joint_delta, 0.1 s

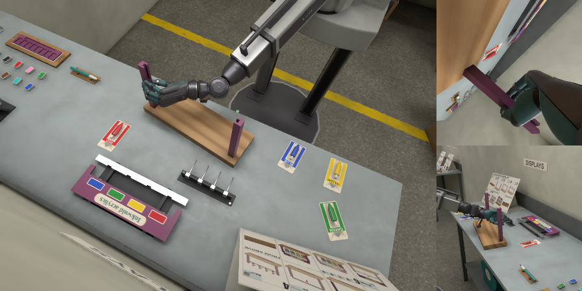R joints 17 67 83 69 44 -153, 638 -363 141, -9 -100 0, 99 -9 -8, 18, tips 15 31 122, 21 65 123, 4 64 123, -13 62 120, -28 61 108. Torso joints 699. Base. Camera 1036 84 820, -42 -19 -89, -49 87 5

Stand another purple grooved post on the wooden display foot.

R500500500500500501501t500500500i500501500m500501500r500501500l500501500 B500500500
